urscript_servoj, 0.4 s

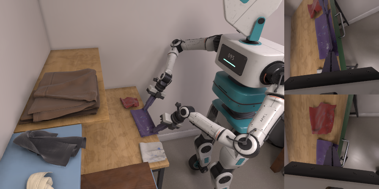R joints 67 52 -103 106 -147 51 166, 517 -231 787, 51 6 -86, -86 -4 -52, 2. L joints 41 26 -73 98 -155 56 -21, 504 -6 788, 49 -37 -79, -86 -4 -52, 2. Torso joints 402. Base. Camera 764 756 1575, -18 -81 -55, -98 20 3
servoj([1.1700, 0.9035, -1.7972, 1.8468, -2.5648, 0.8869, 2.8976]) # right
rq_move(251) # right
servoj([0.7168, 0.4491, -1.2789, 1.7112, -2.7040, 0.9737, -0.3602]) # left
rq_move(251) # left
set_torso([0.402])
set_base([0.000, 0.000, 0.0000])

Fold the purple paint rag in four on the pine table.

servoj([1.1413, 0.9098, -1.7209, 1.8409, -2.4972, 0.9176, 2.8102]) # right
rq_move(255) # right
servoj([0.7821, 0.4693, -1.2527, 1.6686, -2.5379, 0.9060, -0.4608]) # left
rq_move(255) # left
